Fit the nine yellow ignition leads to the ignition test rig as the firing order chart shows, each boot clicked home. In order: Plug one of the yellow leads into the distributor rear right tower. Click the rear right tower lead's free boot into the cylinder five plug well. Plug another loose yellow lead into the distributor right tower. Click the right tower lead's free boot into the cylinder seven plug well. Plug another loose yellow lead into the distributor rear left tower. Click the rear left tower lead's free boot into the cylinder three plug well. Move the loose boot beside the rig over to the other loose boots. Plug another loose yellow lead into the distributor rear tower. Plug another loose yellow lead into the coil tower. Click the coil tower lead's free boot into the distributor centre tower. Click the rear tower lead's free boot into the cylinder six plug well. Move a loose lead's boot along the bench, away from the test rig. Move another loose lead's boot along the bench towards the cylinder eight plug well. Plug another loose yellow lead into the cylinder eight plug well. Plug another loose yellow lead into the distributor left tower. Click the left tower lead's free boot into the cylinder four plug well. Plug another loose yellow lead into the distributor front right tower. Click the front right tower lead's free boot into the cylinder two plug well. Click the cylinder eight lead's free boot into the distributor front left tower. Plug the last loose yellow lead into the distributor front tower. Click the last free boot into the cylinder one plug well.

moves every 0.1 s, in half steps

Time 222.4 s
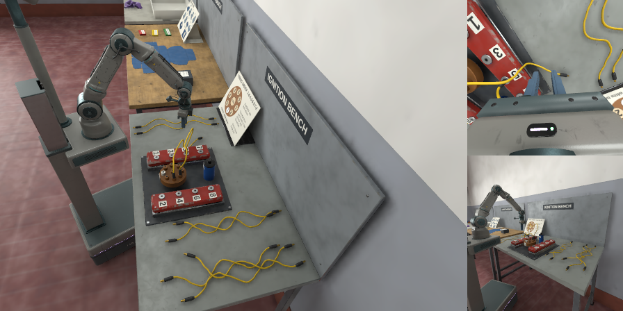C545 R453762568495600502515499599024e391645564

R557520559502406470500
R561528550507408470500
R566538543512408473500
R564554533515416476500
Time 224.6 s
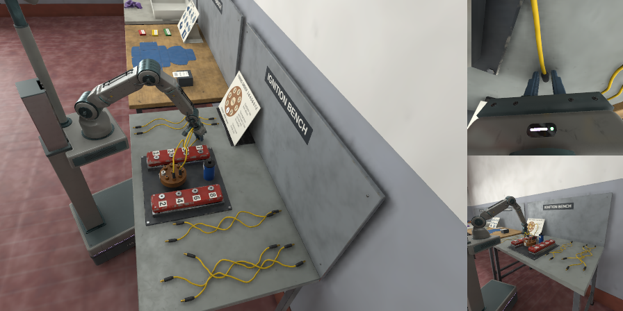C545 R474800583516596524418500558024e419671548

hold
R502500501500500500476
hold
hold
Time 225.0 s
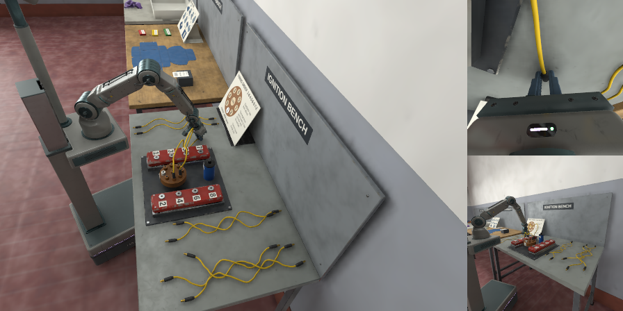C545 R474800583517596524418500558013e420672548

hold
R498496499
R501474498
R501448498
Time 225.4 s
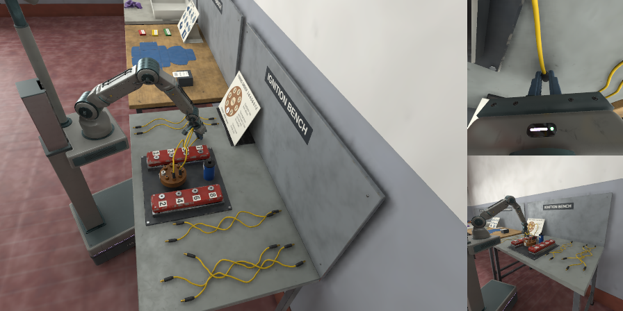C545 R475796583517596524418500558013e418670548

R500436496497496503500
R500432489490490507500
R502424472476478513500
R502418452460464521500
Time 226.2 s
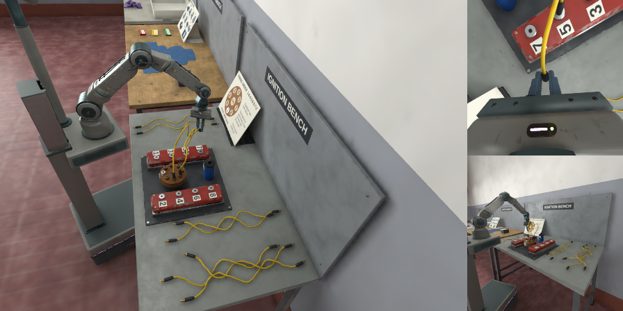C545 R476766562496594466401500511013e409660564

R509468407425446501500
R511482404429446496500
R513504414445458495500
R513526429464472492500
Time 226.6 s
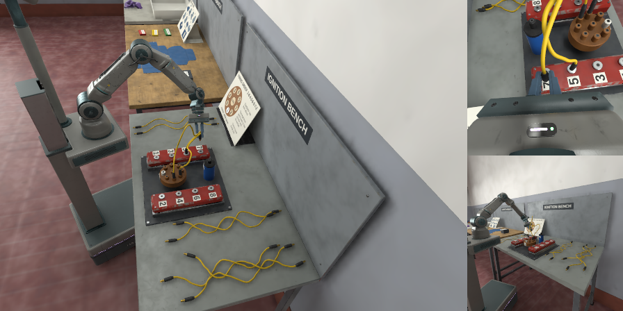C545 R477763545514572432402500480013e406661576

R511538446482484496500
R508538462494494499500
R505524480
R501510494
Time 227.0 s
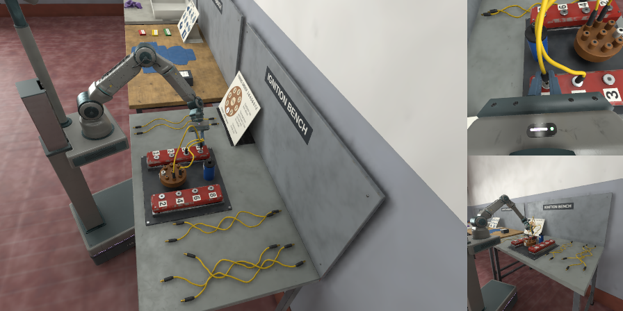C545 R480770536520566427404499473014e410666578

hold
hold
hold
R500514500498500499500
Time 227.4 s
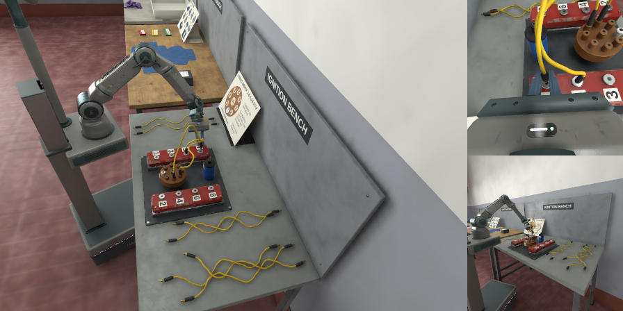C545 R479770536520566427404499473014e410666578

R498528499
R498532499
R498524499
R498514499
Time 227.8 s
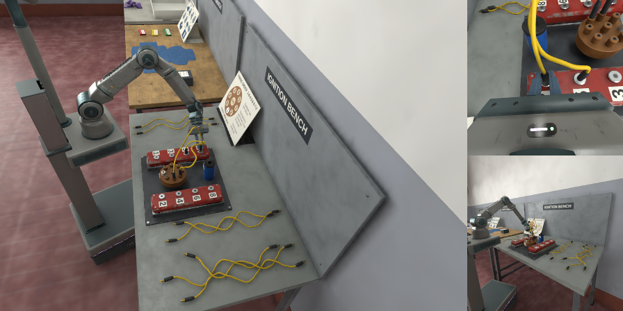C545 R479775536520565427404500473014e412669580

R501508498
hold
hold
R501516498502500501500
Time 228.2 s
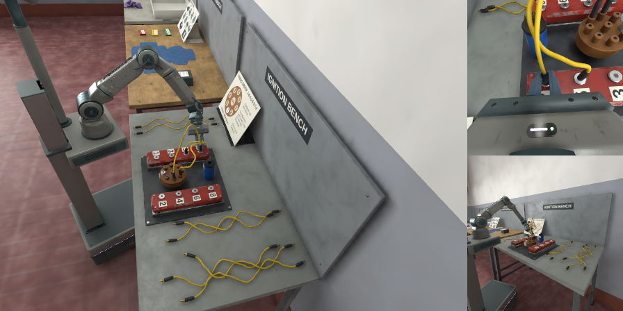C545 R479776536520565427404500473014e412670580

R501526498
R501528498504500502500
R502532496506500501500
R501526498504500502500
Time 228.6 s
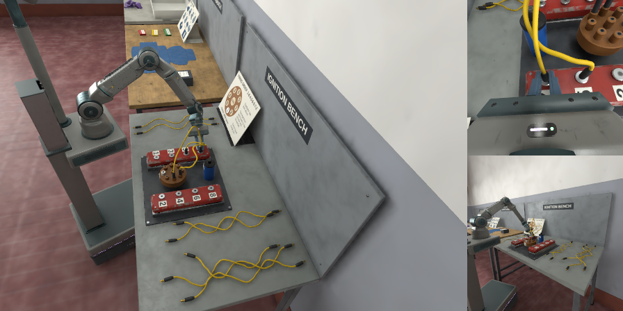C545 R479778536520566427404500473014e413672580

R501526498500500500500
hold
hold
hold
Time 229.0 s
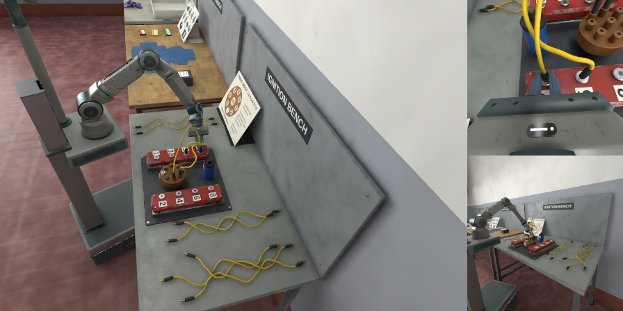C545 R479778536521564426404500474013e413673582

R501512498
R501500498
R501498498
hold
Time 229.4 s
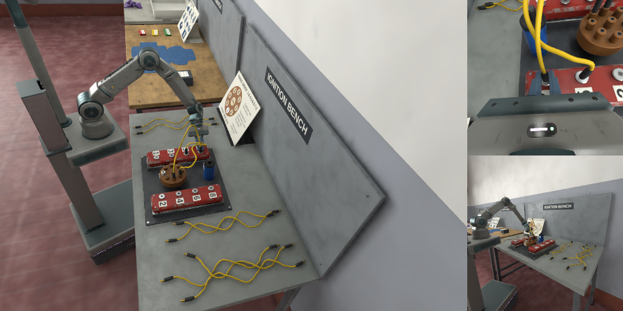C545 R479778536520566427404500473013e413671581

hold
R501496498500500500510
hold
hold
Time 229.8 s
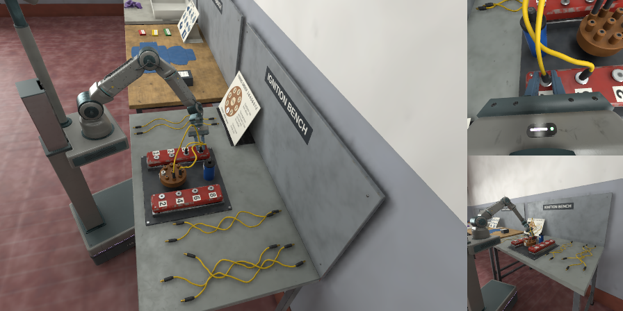C545 R479778536520566427404500473023e413671580

hold
R498490510
R492470527
R486454540500502500500
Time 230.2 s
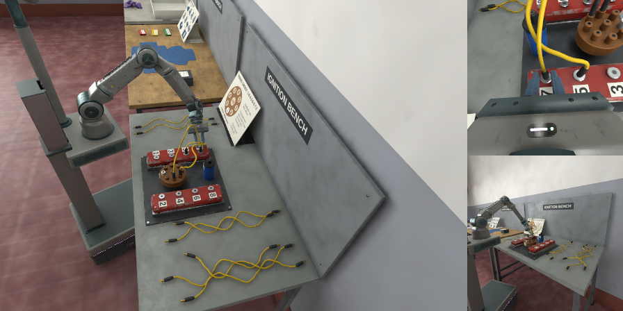C545 R478773539520566427404500474023e411669581

R483448547502506501500
R475450550508526501500
R462454560517556501500
R454466563526578501500
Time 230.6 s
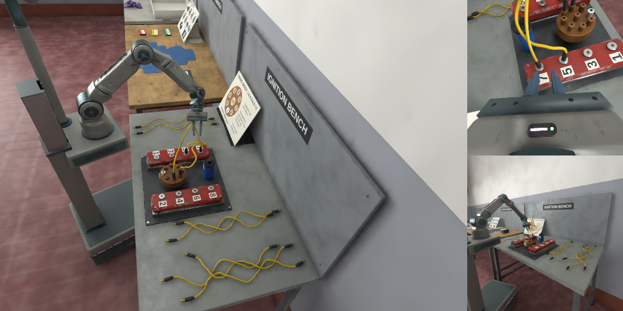C545 R471763552500572431400501501023e407663580

R456480559529588498500
R457492551529592494500
R459498547527594488500
R458500545525594483500
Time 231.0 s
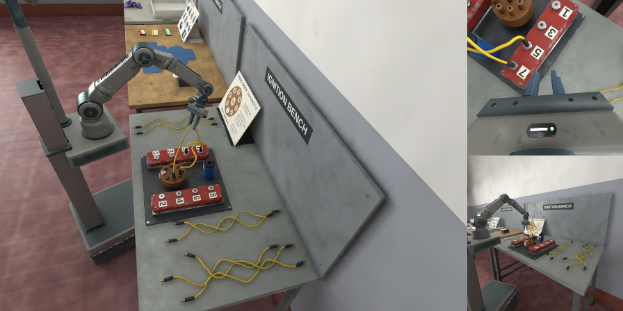C545 R462761563468586460423501564023e409664575

R459500541523592479500
R458502538518592475500
R458504538512594473500
R455504537509594471500
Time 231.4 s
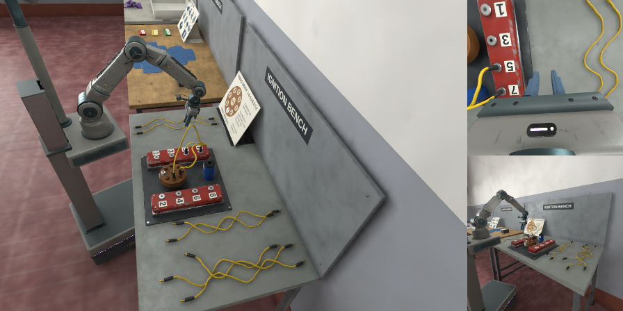C545 R453762572470595494482501598023e402655570

R451502535504592471500
R446502532498590471500
R443504529492590470500
R439504527486590472500
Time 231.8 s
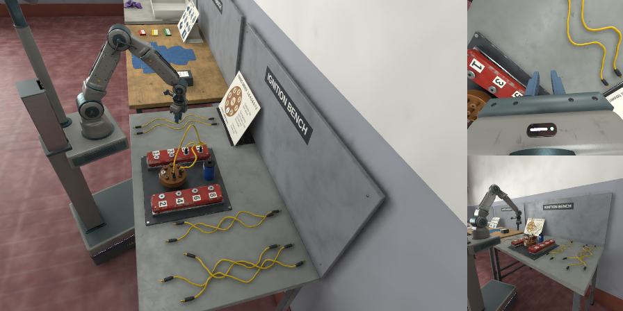C545 R441763579493600504549500587023e386644571

R434504525483590475500
R429506521480590480500
R426506517477590483500
R425508516475588488500
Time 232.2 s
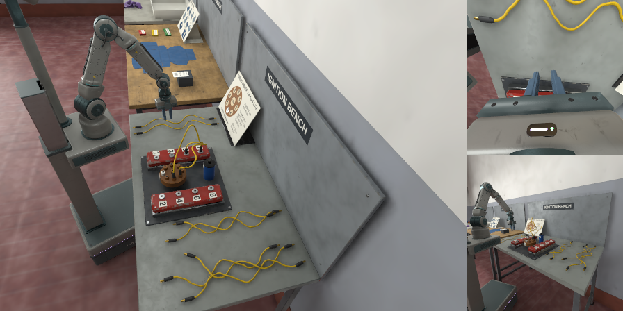C545 R426764583505599488593500538023e369639580

R418510516473590492500
R415512512469592495500
R414514511469590501500
R410516510471590506500
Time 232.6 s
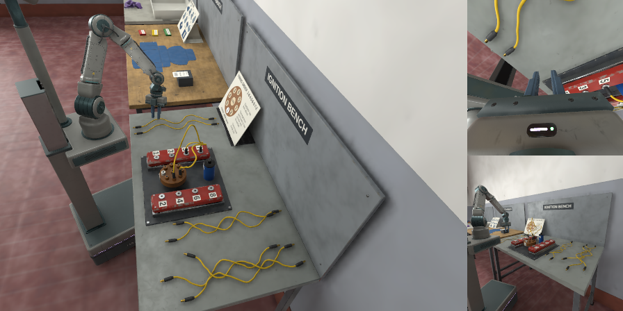C545 R407767586490594467596500471023e357644598

R409520507473592512500
R409526507475592517500
R411534508479592521500
R418548507486584522500
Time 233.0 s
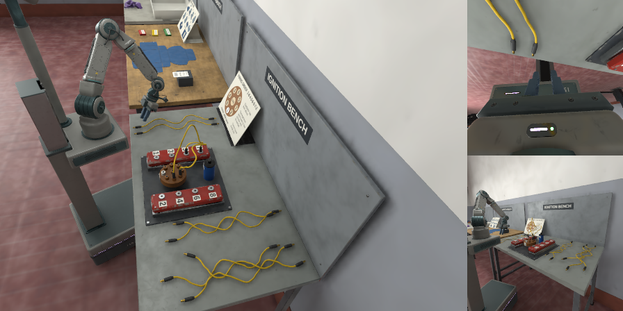C545 R388773587456584469556499417023e358654611

R434566505491570520500
R456572504495550515500
R479566502499524508500
R494548499501508503500
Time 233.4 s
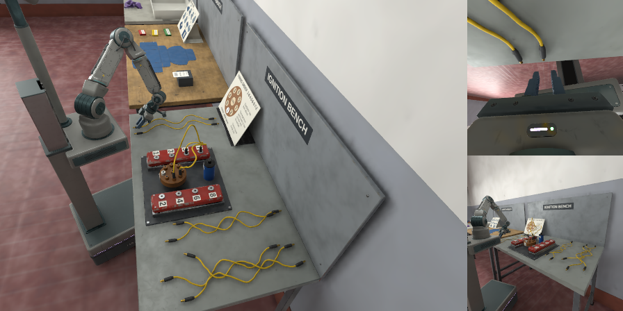C545 R380786588441578481529499404023e371666619

R500522500
hold
R500500500
hold
R500510500499500502500
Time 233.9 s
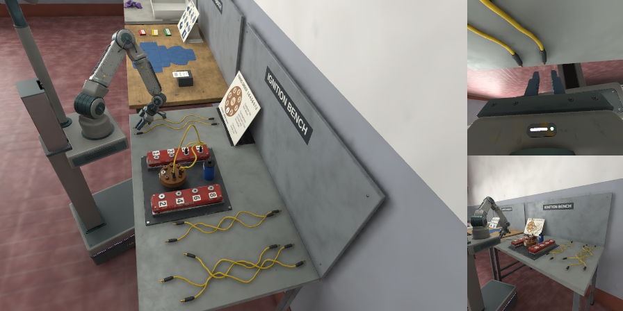C545 R380789588441578482528500404023e373669620

R499528502498500505500
R499542502499500508500
R499542502499500506500
R498534499498500504500
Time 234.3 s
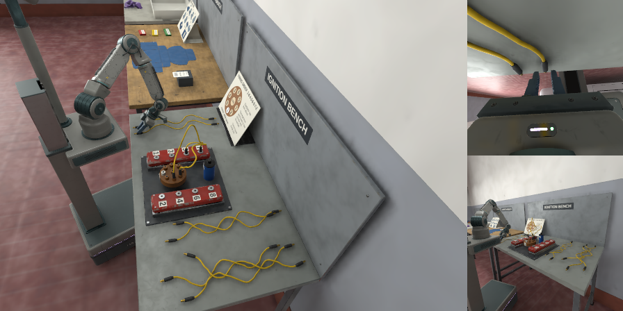C545 R380796589437575481529500404023e378677623

R498528499
R500522500
hold
hold
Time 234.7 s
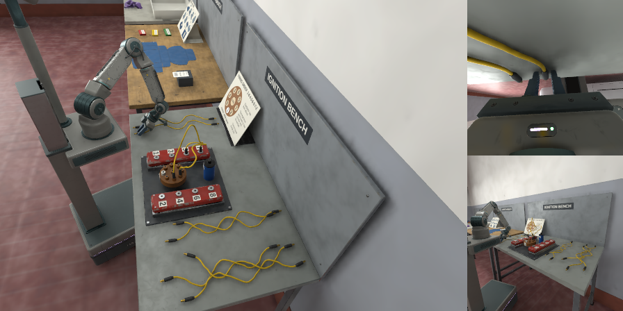C545 R379800589436575481529500404023e380681624

R500504500500500500476
hold
hold
hold
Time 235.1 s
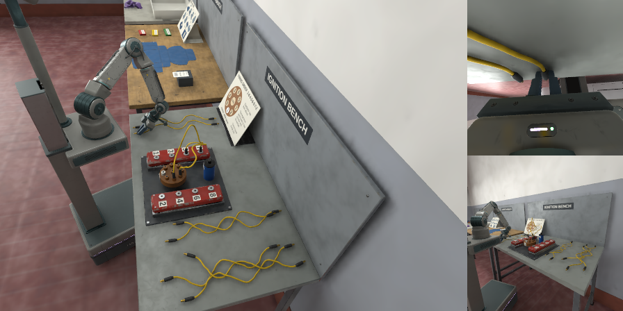C545 R379800589436574481529500404013e380681624

R502492496
R502466496
R502440496501498498500
R506426492502496496500
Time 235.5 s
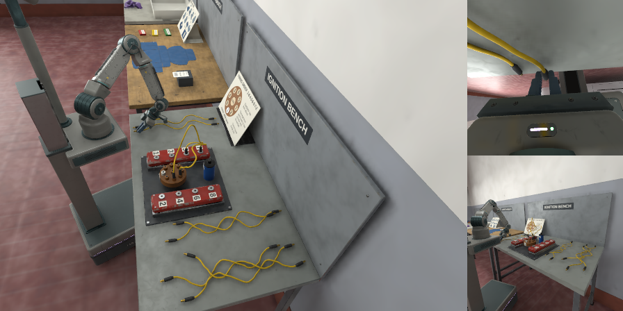C545 R380794588437575481529500404013e377675622

R523424479501490492500
R545422459505478485500
R566424442510466478500
R578432434514460474500
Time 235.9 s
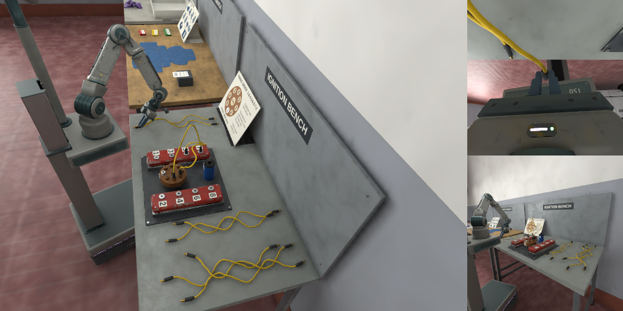C545 R388777580449583476543500410013e369658612

R587442430515458472500
R588450423518458471500
R585458415522464471500
R579464408527474470500
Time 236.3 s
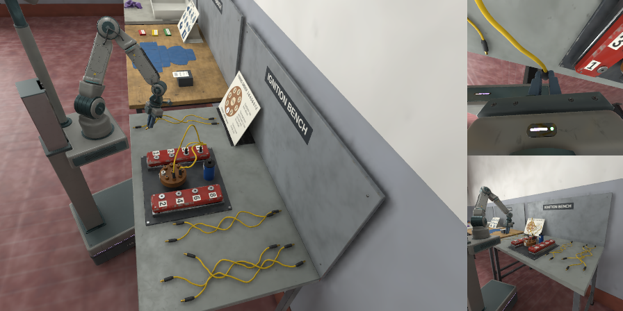C545 R406766564475594478567501426013e366644594

R570470400529486469500
R559478395530496468500
R550484391531506466500e514474392
R543488386533516462500e524490414
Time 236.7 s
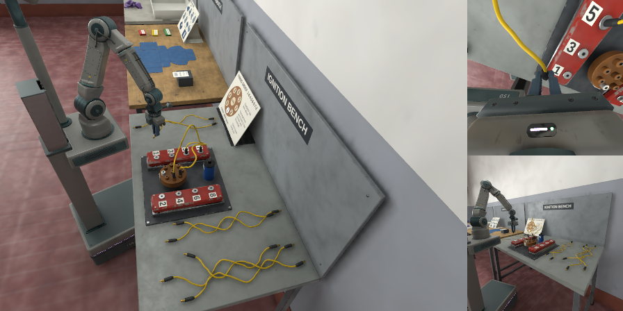C545 R419761542499600500570500429013e369636569

R535494384535526461500e541502429
R529502383535532457500e562516436
R528508390533536451500e580530435
R529512401528538449500e583538424
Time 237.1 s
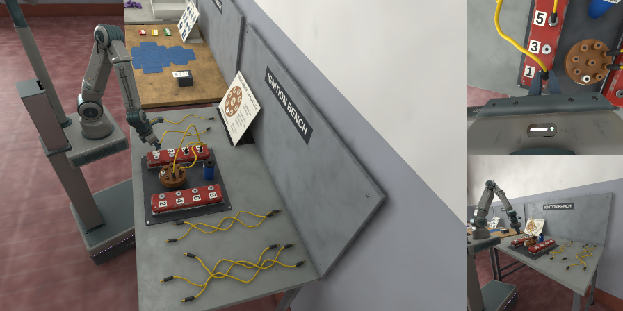C545 R426761517534592522552501414013e382639555

R531516413524538447500e583548408
R542520431521532450500e579556413
R561522457515524456500e572562434
R572518487511516470500
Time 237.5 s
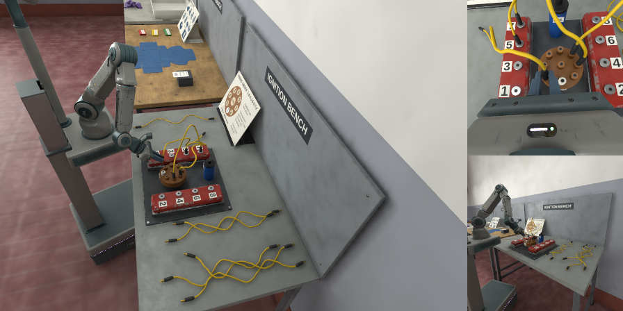C545 R436765501568570521530500405013e399651537

R572510511
R567504522502502496500
R562502524
R543502517
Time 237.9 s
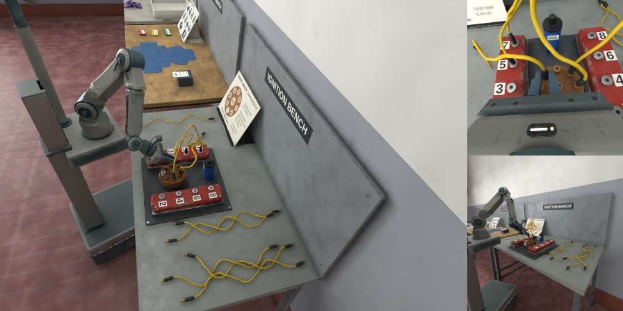C545 R449766503573565520526500403013e404654540

R520500509
hold
R499500502
hold
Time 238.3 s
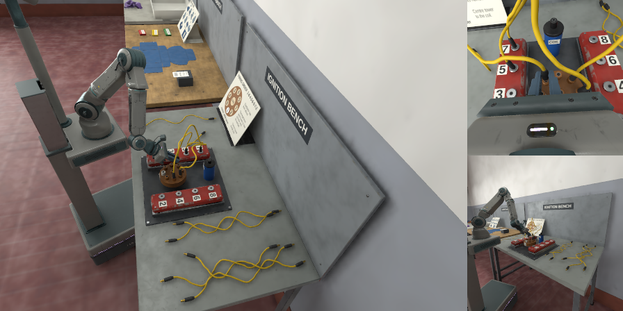C545 R453766505573565520526500403013e404655541

hold
hold
R500508500502500496500
R500516500503500493500
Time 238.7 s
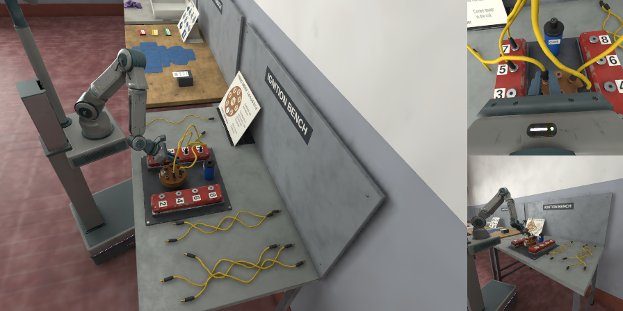C545 R453766505573565520526500404013e405655540

R500520500
R500516500
R499510502
hold
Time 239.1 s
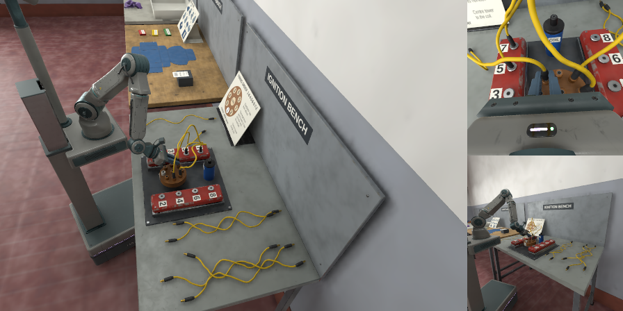C545 R453770505576562521526500403013e408659538

hold
hold
R499514502
R499524502498498504500
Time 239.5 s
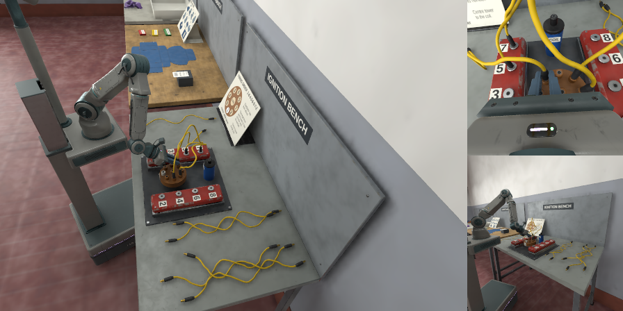C545 R453771505576562521526500403013e409659538

R499528502
R499528502499500506500
R499524502
R497522501501500503500
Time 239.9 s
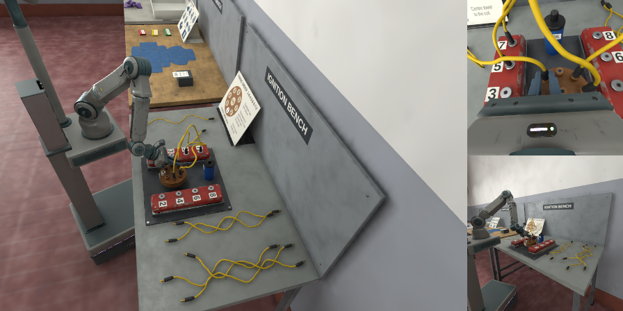C545 R453773505576562521527500404013e411662537

hold
hold
hold
R499510502
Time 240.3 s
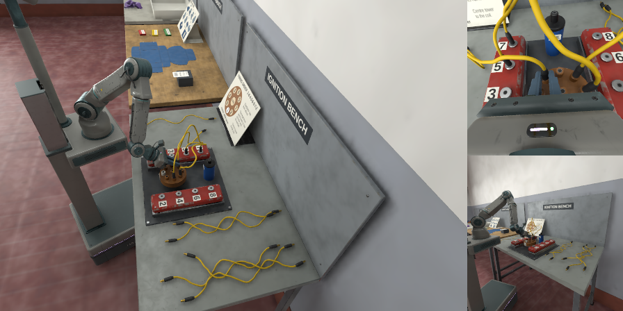C545 R453773505577560521527500404013e411662536

R497500501
R497498501
hold
hold
